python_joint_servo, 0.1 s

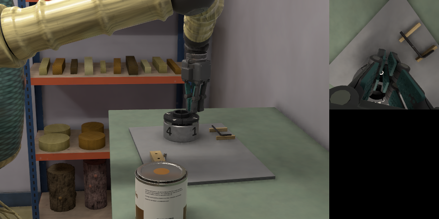R joints 108 15 67 98 106 70 -134, 705 110 95, 1 0 -100, 50 -87 0, 8. Torso joints 776. Base. Camera 300 -1291 517, 21 94 -29, 98 -21 2
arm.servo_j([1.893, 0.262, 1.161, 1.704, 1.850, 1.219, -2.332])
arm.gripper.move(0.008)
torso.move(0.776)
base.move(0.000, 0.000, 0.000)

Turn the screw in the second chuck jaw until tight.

arm.servo_j([1.909, 0.262, 1.141, 1.705, 1.865, 1.204, -2.113])
arm.gripper.move(0.000)
